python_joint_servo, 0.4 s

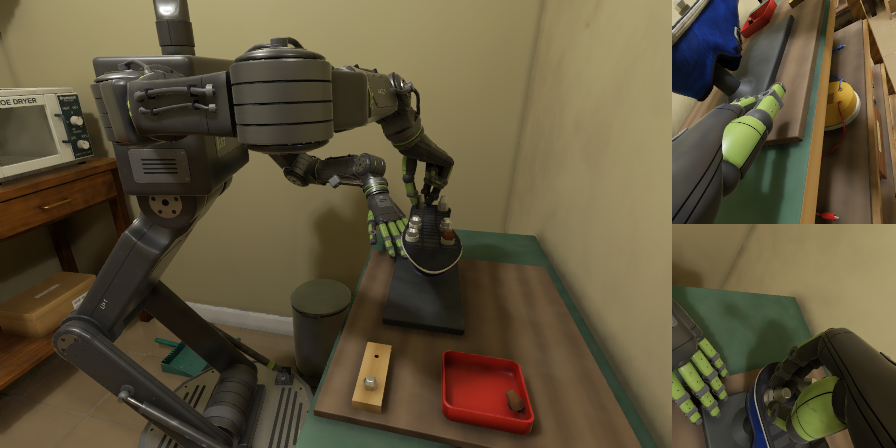R joints 95 40 -95 110 67 -58 44, 496 -70 166, 1 0 -100, 83 55 0, 10, tips 15 34 123, 24 58 125, 7 59 125, -10 42 56, -22 41 51. L joints 30 30 -44 104 64 -62 -29, 431 39 -4, 5 -15 -99, -30 94 -16, 28, tips 56 -104 74, 27 -140 101, 4 -154 102, -18 -145 97, -40 -123 85. Torso joints 398. Base. Camera 364 -771 400, -5 92 -38, 100 5 -2
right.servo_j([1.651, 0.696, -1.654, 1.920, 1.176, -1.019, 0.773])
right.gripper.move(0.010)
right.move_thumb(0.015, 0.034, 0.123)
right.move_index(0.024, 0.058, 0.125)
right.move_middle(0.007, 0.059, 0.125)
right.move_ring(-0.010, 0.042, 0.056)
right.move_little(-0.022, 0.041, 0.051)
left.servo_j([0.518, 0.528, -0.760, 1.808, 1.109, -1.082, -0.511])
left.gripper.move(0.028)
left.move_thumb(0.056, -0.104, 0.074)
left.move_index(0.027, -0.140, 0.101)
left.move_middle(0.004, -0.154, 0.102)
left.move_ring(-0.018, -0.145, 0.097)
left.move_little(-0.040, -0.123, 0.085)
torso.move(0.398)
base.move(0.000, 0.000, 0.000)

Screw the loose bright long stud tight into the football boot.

right.servo_j([1.647, 0.708, -1.640, 1.887, 1.286, -0.967, 0.566])
right.gripper.move(0.016)
right.move_thumb(0.015, 0.030, 0.123)
right.move_index(0.024, 0.062, 0.125)
right.move_middle(0.007, 0.063, 0.125)
right.move_ring(-0.011, 0.042, 0.057)
right.move_little(-0.022, 0.040, 0.052)
left.servo_j([0.541, 0.513, -0.792, 1.782, 1.075, -1.137, -0.479])
left.gripper.move(0.013)
left.move_thumb(0.056, -0.103, 0.074)
left.move_index(0.027, -0.143, 0.097)
left.move_middle(0.004, -0.129, 0.121)
